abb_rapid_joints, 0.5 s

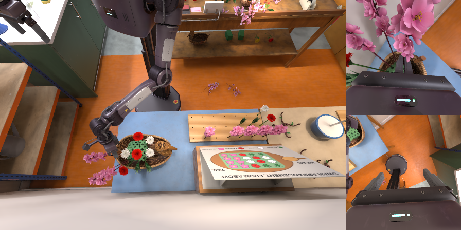R joints -17 146 48 113 -79 54 152, 402 -193 536, 0 0 -100, 0 -100 0, 110. L joints 35 7 -33 62 2 -76 -5, 672 158 127, 38 25 -89, -43 -80 -42, 2. Torso joints 922. Base. Camera 659 493 960, -34 -16 -92, -39 92 -2
T_ROB_R: MoveAbsJ [-17.2,145.9,48.4,112.6,-78.8,53.6,151.5], vmax, fine, tool0;
T_ROB_R: g_MoveTo 110.0;
T_ROB_L: MoveAbsJ [35.5,6.8,-33.2,61.8,1.7,-75.8,-4.9], vmax, fine, tool0;
T_ROB_L: g_MoveTo 2.4;
Set_torso [921.7];
Set_base [0.0,0.0,0.0];

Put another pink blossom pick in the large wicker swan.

T_ROB_L: MoveAbsJ [35.5,7.1,-33.7,62.1,1.8,-76.0,-4.9], vmax, fine, tool0;
T_ROB_L: g_MoveTo 15.4;
Set_base [0.1,0.0,0.0];
